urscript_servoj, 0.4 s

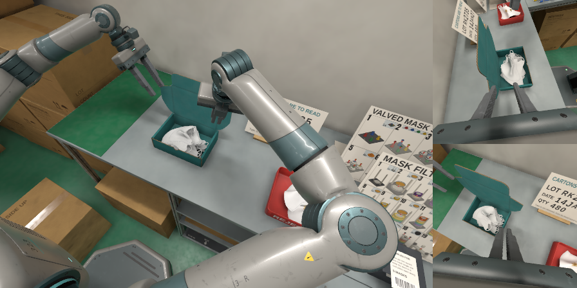R joints 111 43 -90 105 99 -80 43, 639 -169 264, 29 22 -93, 37 -92 -10, 9. L joints 87 35 -64 86 101 -87 -34, 690 122 229, 8 -50 -86, -100 -8 -4, 48. Torso joints 657. Base. Camera 213 -359 750, 55 23 -80, 47 -88 7
servoj([1.9307, 0.7527, -1.5666, 1.8366, 1.7224, -1.3998, 0.7492]) # right
rq_move(238) # right
servoj([1.5248, 0.6154, -1.1195, 1.4951, 1.7645, -1.5270, -0.5925]) # left
rq_move(160) # left
set_torso([0.657])
set_base([0.000, 0.000, 0.0000])

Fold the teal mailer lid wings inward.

servoj([1.9439, 0.5246, -1.5457, 1.4785, 1.7264, -1.3841, 0.4836]) # right
rq_move(255) # right
servoj([1.4808, 0.5698, -1.0886, 1.2713, 1.8180, -1.5219, -0.7810]) # left
set_base([0.000, 0.000, 0.0003])
